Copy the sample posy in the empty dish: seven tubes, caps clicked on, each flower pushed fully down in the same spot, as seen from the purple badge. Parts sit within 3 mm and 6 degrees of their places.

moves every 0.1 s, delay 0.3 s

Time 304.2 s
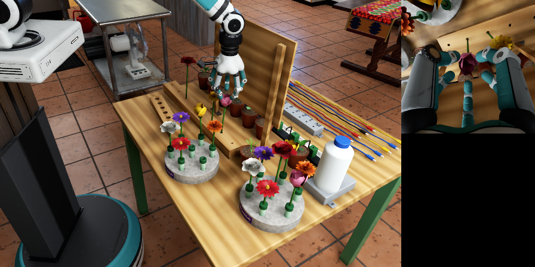C538 R527636489500600500566500575054t500465647i533490647m521528647r480528647l467489647e445513479

R497509498t500510500i489503500m494491500r506491500l510503500
R496509497t500505500i494502500m495494500r506491500l505501500
R497509498t500505500i494502500m496495500r503495500l506502500
R497508498t500502499i497501499m498498499r501498499l503501499
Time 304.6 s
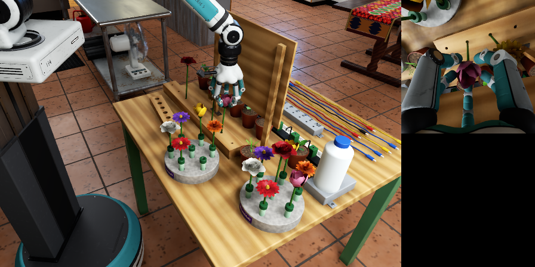C538 R527643489500600500566500575038t500474647i525492647m516522647r484522647l474492647e447517479

Rt500506497i491503496m495493496r504495496l509503496
Rt500502500i499500500m499498500r501499500l503501500
R499499499t500503499i495502498m497496498r503496498l505501498
Rt500498502i502499502m501502502r499502502l498499502
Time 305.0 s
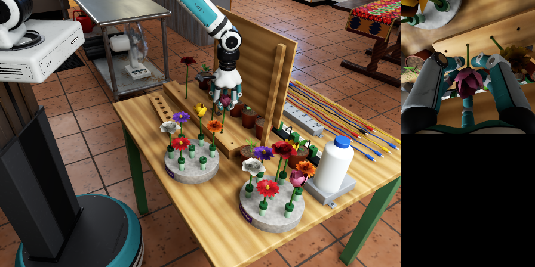C538 R526647489500600500566500575028t500478646i520494647m513518646r487517646l479493646e448518479

Rt500501501i498501501m499499501r501499501l501500501
Rt500503501i498501501m499498501r501499501l502501501
Rt500505500i496501500m497496500r502497500l504502500
Rt500505500i495502500m497496500r503496500l505502500
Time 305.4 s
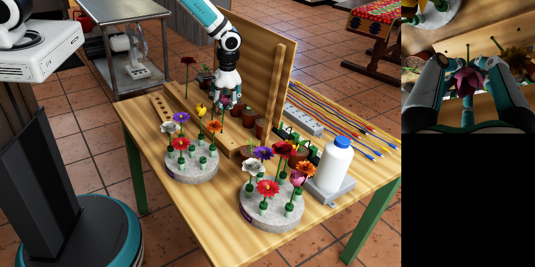C538 R526647489500600500566500575023t500480647i517494646m511515646r489516646l482494646e448519479

Rt500505500i495501500m497496500l505501500
Rt500505500i495501500m497496500r503496500l499500500
Ri498500499m498498499l501500499
Rt500504497i493502495m496494496r504495496l508503496
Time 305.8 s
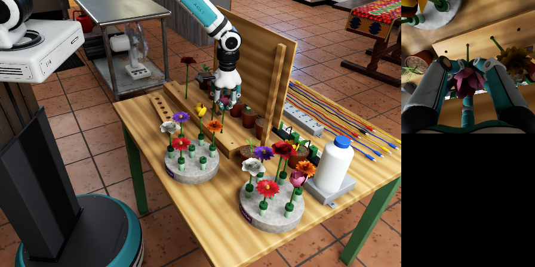C538 R526647489500600500566500575013t500486647i513496647m508512647r491512647l486496647e448519479

Rt500508494i487505491m492489491r508490492l515505492
Rt500510493i484506489m490486489r509487489l517506489
hold
Ri486504491r507490492l513504491
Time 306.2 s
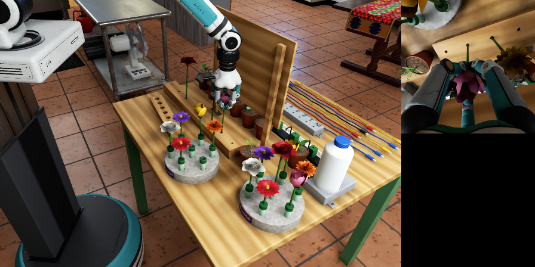C538 R526647489500600500566500575006t500489646i509496645m506509646r493509646l489496646e448519479

Rl512504492
hold
Ri486504491
hold
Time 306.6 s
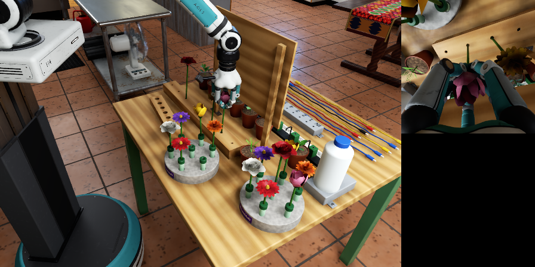C538 R526647489500600500566500575001t500491644i508498644m505507644r495507644l492497644e448519479

R498494499
R496484498
R496473497
R497463497
R497456494500499500500l512505492
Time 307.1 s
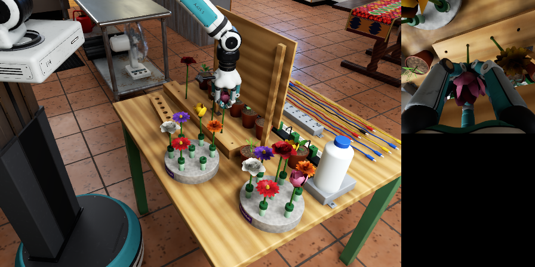C538 R526646489500600500566500575001t500491644i508498644m505507644r495507643l492497644e448518479

R496451489
R495449483500499500500l512504492
R493451477
R491454472500499501500l513503492
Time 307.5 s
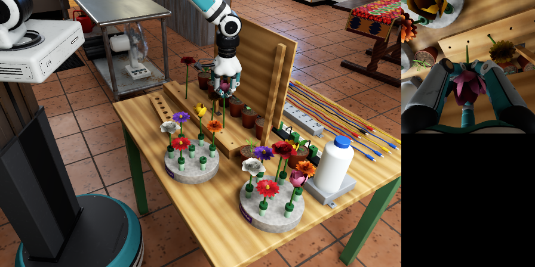C538 R525630487500600500566500575002t500491644i508498644m505507644r495507643l492498644e441505477

R490456468500498501500
R488459465
R486463461500499500500l512504492
R483471457500498500500
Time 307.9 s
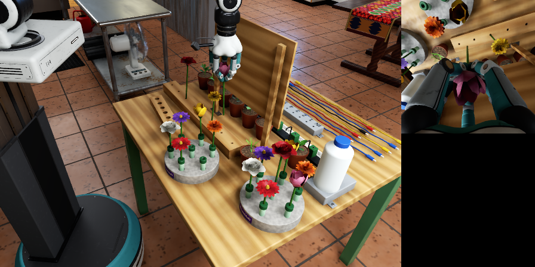C538 R522610477500600500565500576002t500491644i508498644m505507644r496507643l492498644e432494471

R482480454
R481494453500498501500
R480509453
R482523458499499500500
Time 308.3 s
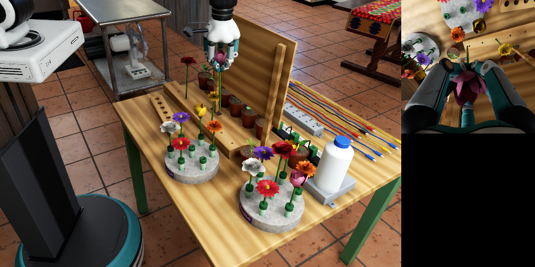C538 R517597463501600500563499578002t500490644i508498644m505507644r495507643l492498644e425487466

R486533467499499500500
R490535479
R494529490r507491493
R497517496
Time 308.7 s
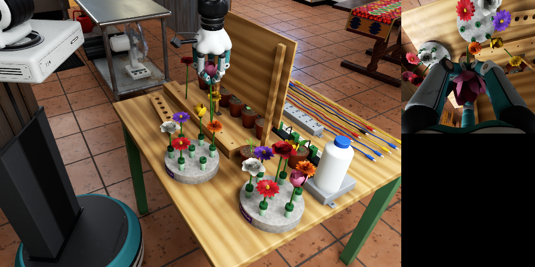C538 R508601442500600500561500579002t500490644i508498645m505507644r496507643l492498644e423486458

R498507499
hold
hold
Rl513503491
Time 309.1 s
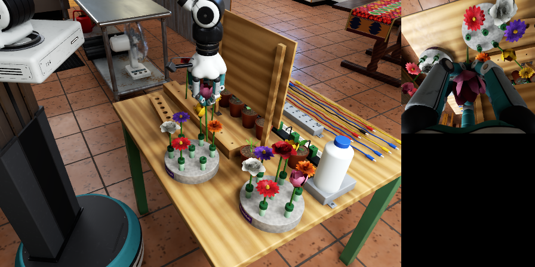C538 R507612438500600500561500579002t500490645i508498645m504507644r496507643l492498644e426489456

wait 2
R499499500
hold
R499499500
R499499500
hold
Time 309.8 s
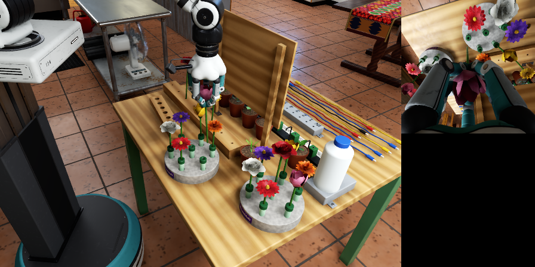C538 R507612438500600500561500579002t500490645i508498645m504507644r496507643l491498644e426489456

R499501500
R497510499500499501500
R496521498501499502500
R496528498501500502500
R496529498501500502500
R496524498
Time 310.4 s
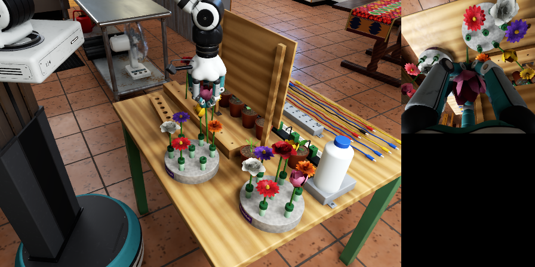C538 R506614438499600500560501580001t500490645i508498645m504507644r496507643l491498644e427490456

R498518499500500501500
R500513500
R502511501
R502510501
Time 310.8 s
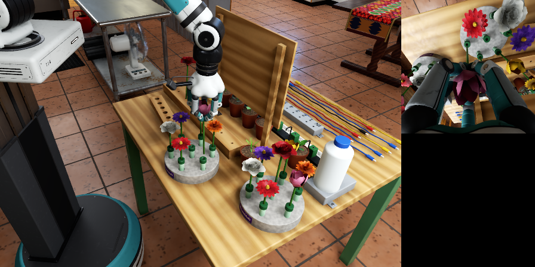C538 R505626437496600501560501580001t500490645i508498645m504507644r496507643l491498644e432496454

R501510500
R499513500
R498514499
R498509499
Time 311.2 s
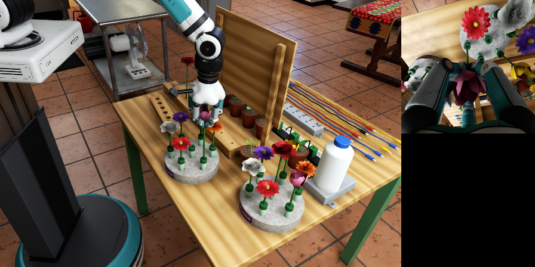C538 R506631438495600501560502580001t500490645i508498645m504507644r496507643l491498644e435500454

hold
hold
hold
R499508500
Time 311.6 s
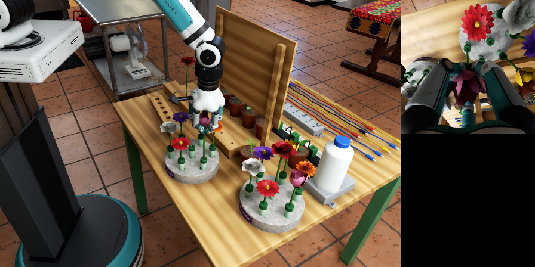C538 R506637438495600501560502580001t500490645i508498645m504507644r496507643l491498644e438503453

R499517500
R499522500
R499522500
R499520500
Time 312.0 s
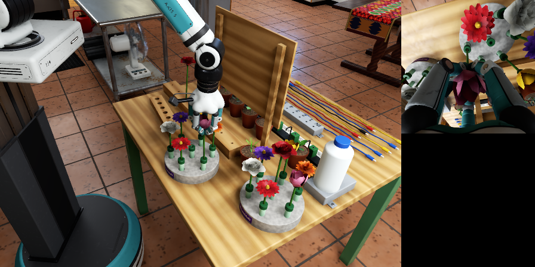C538 R506639438495600501560502580001t500490645i508498645m504507644r496507643l491498644e438503453

R499516500
R498509500
Ri486505491l512504492
R498504499
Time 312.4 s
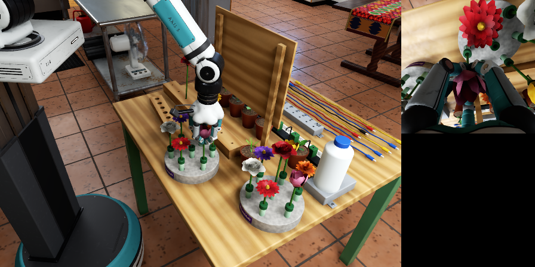C538 R506649438495600501560502580000t500491644i508497644m504506644r496506643l492497643e442510452

Rm492490492
Rt500506496i490504493m494493494r505493495l509503494
R498504500t500502499i496501498m498497498r502498498l503501498
Rt500499500i501500500m501500500r500501500l499500500
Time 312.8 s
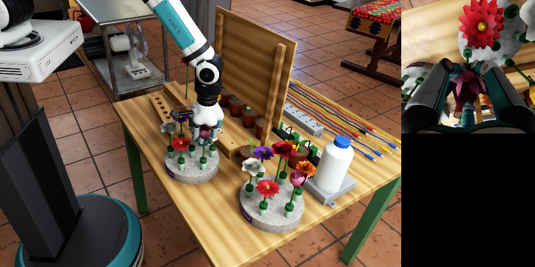C538 R506649438496600501560502580000t500491644i508497644m504506644r496506643l492497643e442510452

Rm500501500
Rt500499500i501500500m500501500r499501500
Rt500499500m500501500l499500500
Rt500497500i503499500m502502500r497502500l497499500
Rt500491500i509497500m507507500r493507501l491497500
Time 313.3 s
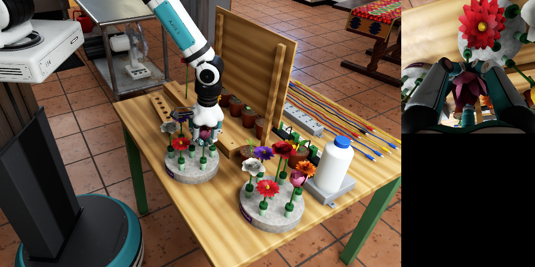C538 R506650438495600501560502580003t500489644i510497645m505508644r495508643l490497644e443511452

Rt500488502i514496501m510511502r490511503l486496502
Rt500488502i513496502m509512502r491512503l487496503
hold
Rt500496500i505498501
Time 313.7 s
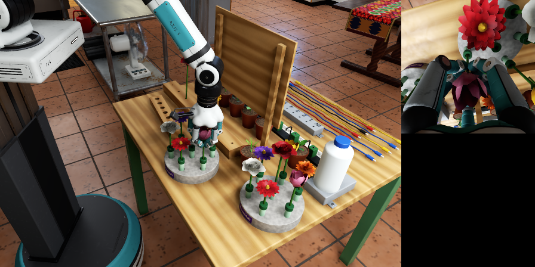C538 R506650438495600501560502580014t500484645i514495645m509511644r491511643l486496644e443511452

Rm501502501r499502501
R499496500t500495500i504498500m503504501r498504501l496498500
R499493500500500499500t500492500i507498500m504506500r496506500l493497500
R499491500500500498500t500490500i509497500m505508500r495508500l490496500
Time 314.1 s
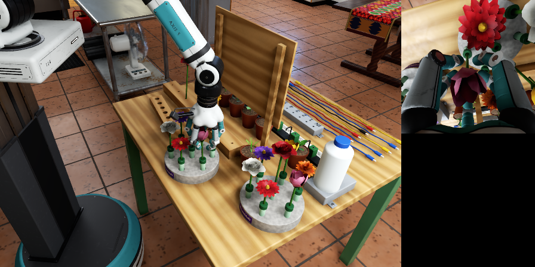C538 R506650438495600501560502580037t500474646i526492647m516521646r484521646l475492646e443511452

R498491499t500491500i509497500m505508500r495507500l491497500
R498491499500500499500
R499491499499500498500m502503500r498503500
R499491500
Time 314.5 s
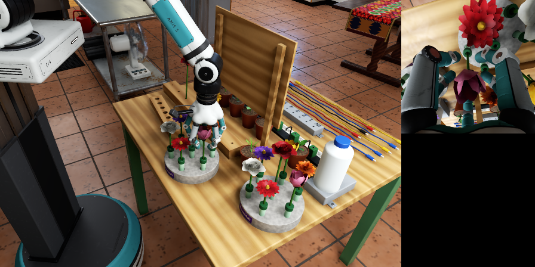C538 R506647438497600501560501580056t500463646i534489647m521529646r479529646l466489646e441508452

R498492500500500499500l499500500
R499490500500500499500
R499486499
R499479500
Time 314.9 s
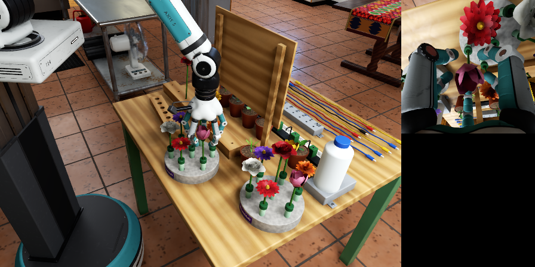C538 R506644438499600500560500580062t500461646i537488647m523532646r477531647l463488646e439505453

R499473500t500498500i502499500m501502500r499502500l497499500
R499468500t500494500i506498500m503505500r497505500l494498500
R499466502
R497470515
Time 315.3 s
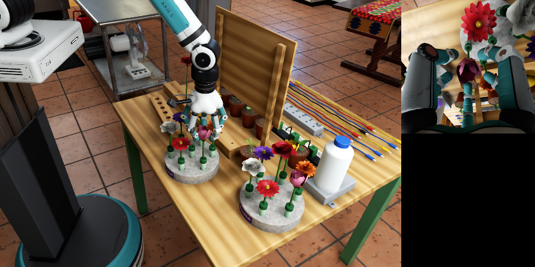C538 R506637438500600500560500580062t500461646i537488647m523532646r477532647l463488646e437502453

R494476530m501501500r499501500
R493483542500501500500
R492488549
R492492553
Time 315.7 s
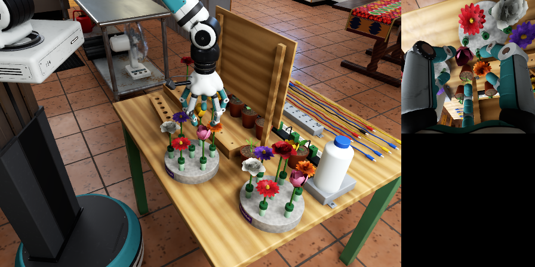C538 R505625442500600500560500580073t500455646i543486647m526536647r474536647l457486647e431494456

R492493553
R491495553
R491495553
R491496553
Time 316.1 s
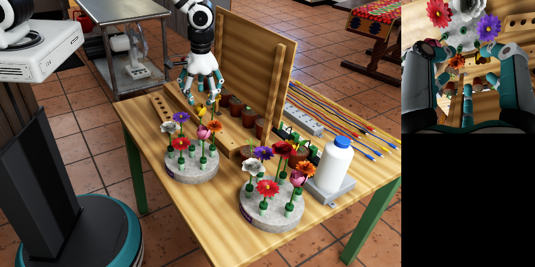C538 R502620466500600499561500579074t500455646i543486647m526536647r474536647l457486647e427488468

R491495552501501500500
R491495552
R491495552
R492495553
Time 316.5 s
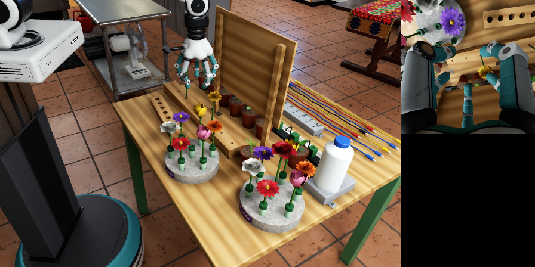C538 R499618487500600499561501579074t500455646i543486647m526536647r474536647l457486647e425487475

R492495553
R491496553
R491496553
R491497552501501500500
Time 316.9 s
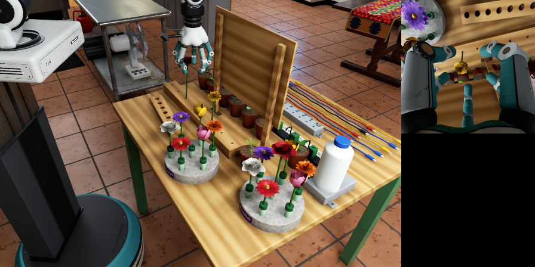C538 R496616512500600500562500579074t500455646i543486647m526536647r474536647l457486647e422487488

R491498552
R492501551
R492505547
R494509534
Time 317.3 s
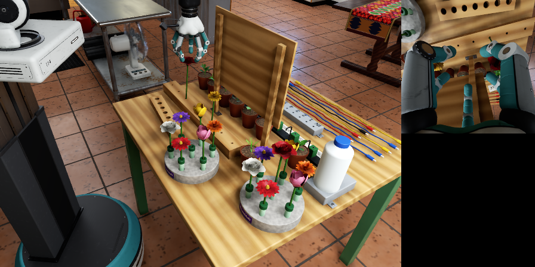C538 R493615533500600500563500578074t500455646i543486647m526536647r474536647l457486647e421489495

R496511519
R498507507
hold
R498499499
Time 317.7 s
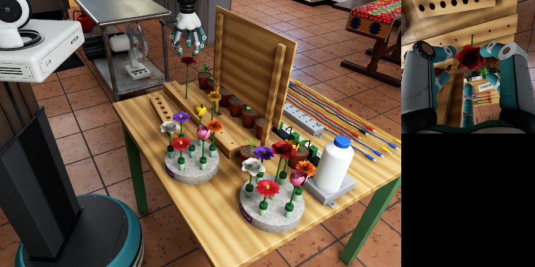C538 R491619551500600500563500578074t500455646i543486647m526536647r474536647l457486647e422495506

hold
hold
hold
hold
